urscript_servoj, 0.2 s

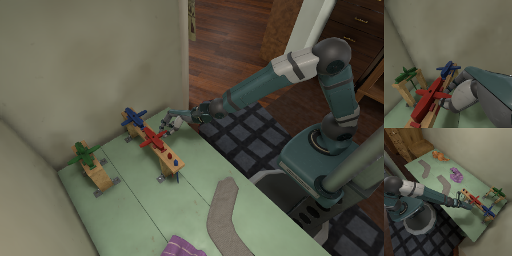R joints -51 25 109 -16 68, 447 544 183, -6 82 -57, 100 7 -1, 4, tips 15 33 124, 16 58 125, 7 45 63. Torso joints 492. Base. Camera -32 755 854, 50 -37 -78, -59 -81 0
servoj([-0.8964, 0.4361, 1.8999, -0.2852, 1.1796])
rq_move(244)
set_thumb([0.015, 0.033, 0.124])
set_index([0.016, 0.058, 0.125])
set_middle([0.007, 0.045, 0.063])
set_torso([0.492])
set_base([0.000, 0.000, 0.0000])

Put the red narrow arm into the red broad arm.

servoj([-0.8966, 0.4346, 1.8989, -0.2830, 1.1798])
rq_move(255)
set_thumb([0.015, 0.036, 0.123])
set_index([0.016, 0.055, 0.124])
